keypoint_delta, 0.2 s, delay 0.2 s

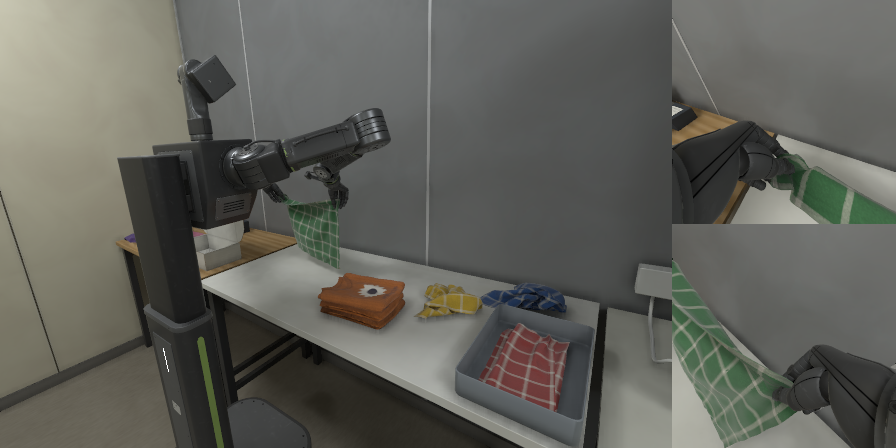R -18 248 1226, -8 99 15, 50 -9 86, 0, tips 14 38 104, 18 45 106, 4 39 106, -11 39 102, -23 40 92. L -262 248 1481, 60 79 -14, 0 -18 -98, 0, tips 14 -42 104, 17 -48 107, 3 -38 105, -11 -38 102, -23 -40 91. Base. Camera 547, -2 25 97, 100 6 0

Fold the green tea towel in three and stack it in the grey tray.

R497502495500500500500500500t503527484i498480491m501491495r500500500l500501500 L523490504462521492456524491t503471484i499521491m502508495r500499500l500499501 B500500500
